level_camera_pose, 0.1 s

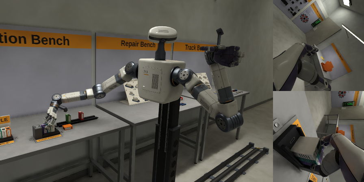R -616 578 1321, -53 73 -43, 63 0 -78, 46, tips 14 16 124, 23 78 125, 6 78 125, -10 43 56, -22 42 51. L 287 -1 706, -71 -7 -70, -70 -1 71, 96, tips 15 12 123, 21 -106 124, 4 -106 125, -13 -107 122, -28 -104 102. Camera 654, 1 22 98, 100 -4 0
R346645580447573457563500422046t500500500i500500500m500500500r500500500l500500500 L572500426429493430430499571096t500500500i500500500m500500500r500500500l500500500

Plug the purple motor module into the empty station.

R346644580446572457563501422031t502534489i498482496m500483495l501499501 L572500427
